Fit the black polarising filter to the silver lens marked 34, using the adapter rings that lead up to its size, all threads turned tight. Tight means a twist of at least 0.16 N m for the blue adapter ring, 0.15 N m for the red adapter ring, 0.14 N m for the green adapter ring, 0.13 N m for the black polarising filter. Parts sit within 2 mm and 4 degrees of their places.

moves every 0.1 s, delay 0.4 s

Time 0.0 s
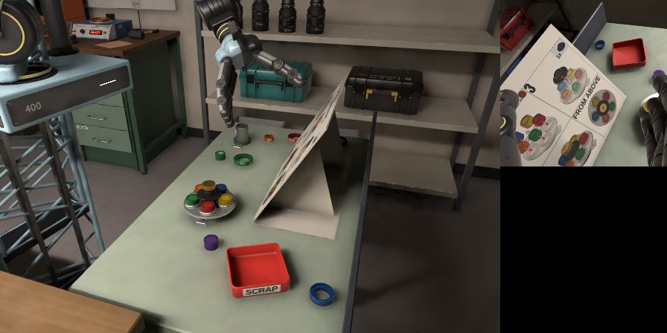C529 R510566459540560430409538481152t500408676i530590678m500590678r470590678e431423490

hold
R499499496501502499500t500503500i500497500m500497500r500497500
R497499490502505497500t500507500i500493500m500493500r500493500
R495499483504510494500t500510500i500490500m500490500r500490500
R494499476505515492500t500511499i500490499m500490499r500490499
R493499467507518490500t500509499i500490499m500490499r500490499
R493499459508520490500t500508500i500490500m500490500r500490500
R494499455508520490500t500507500i500489500m500489500r500489500
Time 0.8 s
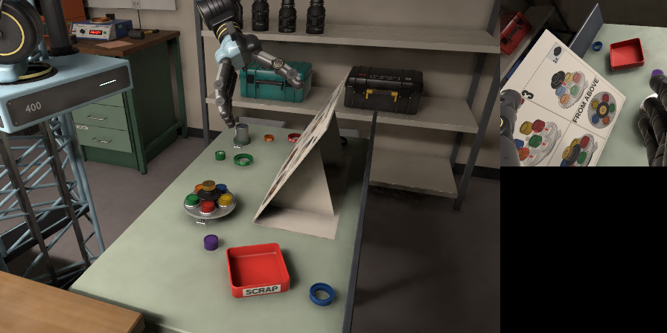C529 R509566456538560430410541487149t500413677i530585679m500585679r470585679e431423490

R496499454508520490500t500506500i500489500m500489500r500489500
R499500454509520491500t500507500i500488500m500488500r500488500
R501500453509520491500t500507499i500488500m500488500r500488500
R504501453509520491500t500508499i500488500m500488500r500488500
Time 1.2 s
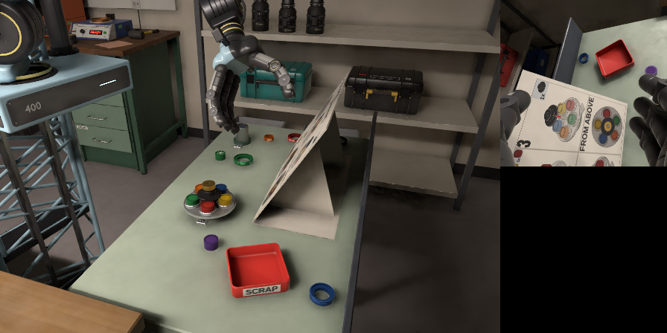C529 R506566440527563427417554516126t500423676i530572678m500572678r470572678e431422485

R507503454509520492500t500509499i500489500m500489500r500489500
R511504454509520492500t500509500i500495500m500495500r500495500
R514505454510520491500t500510500i500496500m500496500r500496500
R516507456510520491500t500511500
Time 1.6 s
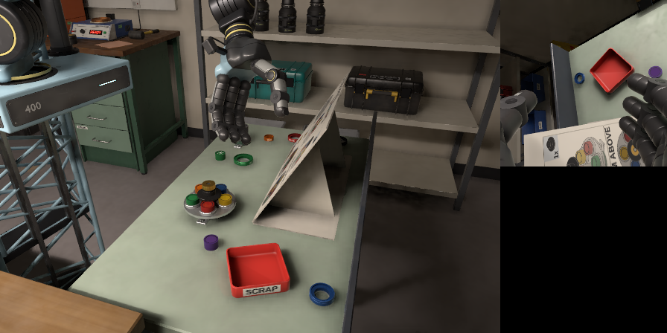C529 R506566420514570430436560547104t500431676i530558678m500558678r470558678e432422476

R518509457510519491500t500500501i500499500m500499500r500499500
R522511460510519491500t500505500i500495500m500495500r500495500
R524514461511519492500t500502500i500499500m500499500r500499500
R525518465512519492500t500504500
